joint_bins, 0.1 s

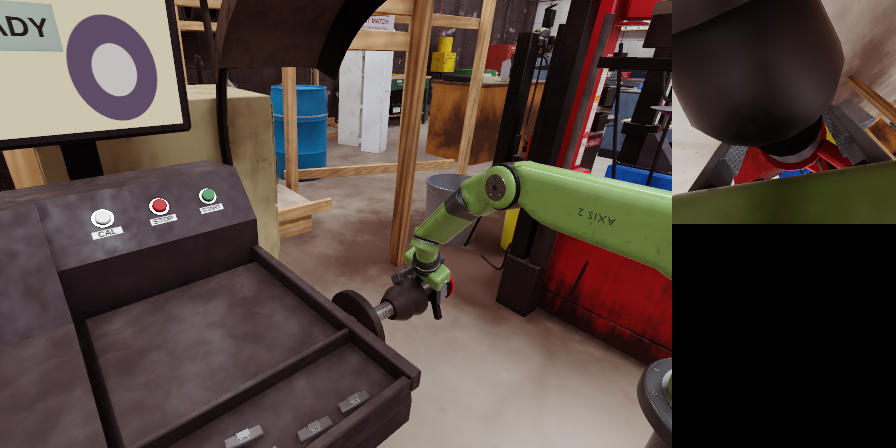R joints 14 88 52 -63 32 114, 570 -236 674, 26 -45 -85, 96 6 26, 83. Camera 36 456 1243, 74 -53 -42, -58 -82 2

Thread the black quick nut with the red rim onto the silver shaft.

128 128 128 128 128 129 161
